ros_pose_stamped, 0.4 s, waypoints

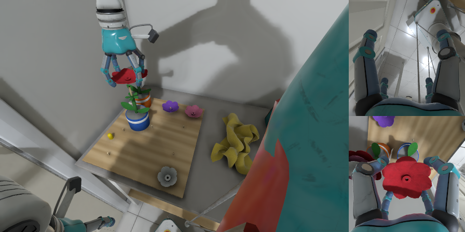R 476 -230 225, 0 1 -100, -2 100 1, 86, tips 0 -51 124, 48 0 123, 0 48 123, -49 0 123. L 248 84 73, -3 18 -98, 8 -98 -18, 126, tips 0 73 123, 73 0 123, 0 -73 123, -73 0 123. Base. Head -48 46. Camera 130 -59 427, 47 -51 -72, -74 -67 0
right_pose: {position: {x: 0.4755, y: -0.2301, z: 0.2247}, orientation: {x: -0.009, y: 1.000, z: 0.006, w: 0.000}}
right_gripper: {position: 0.0859}
right_thumb: {thumb_x: 0.0000, thumb_y: -0.0508, thumb_z: 0.1235}
right_index: {index_x: 0.0482, index_y: 0.0000, index_z: 0.1232}
right_middle: {middle_x: 0.0000, middle_y: 0.0485, middle_z: 0.1231}
right_ring: {ring_x: -0.0488, ring_y: 0.0000, ring_z: 0.1234}
left_pose: {position: {x: 0.2479, y: 0.0836, z: 0.0732}, orientation: {x: -0.995, y: -0.040, z: 0.013, w: 0.092}}
left_gripper: {position: 0.1261}
left_thumb: {thumb_x: 0.0000, thumb_y: 0.0727, thumb_z: 0.1231}
left_index: {index_x: 0.0728, index_y: 0.0000, index_z: 0.1231}
left_middle: {middle_x: 0.0000, middle_y: -0.0728, middle_z: 0.1231}
left_ring: {ring_x: -0.0728, ring_y: 0.0000, ring_z: 0.1231}
base: {forward: 0.0000, left: 0.0000, turn_left: 0.000}
head: {pan: -0.830, tilt: 0.807}

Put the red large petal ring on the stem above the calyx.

right_pose: {position: {x: 0.5130, y: -0.2156, z: 0.2232}, orientation: {x: -0.009, y: 1.000, z: 0.005, w: 0.004}}
right_gripper: {position: 0.0818}
right_thumb: {thumb_x: 0.0000, thumb_y: -0.0490, thumb_z: 0.1236}
right_index: {index_x: 0.0462, index_y: -0.0020, index_z: 0.1233}
right_middle: {middle_x: 0.0000, middle_y: 0.0461, middle_z: 0.1232}
right_ring: {ring_x: -0.0459, ring_y: -0.0020, ring_z: 0.1234}
left_pose: {position: {x: 0.2476, y: 0.0835, z: 0.0733}, orientation: {x: -0.995, y: -0.040, z: 0.013, w: 0.092}}
base: {forward: 0.0001, left: 0.0000, turn_left: 0.000}
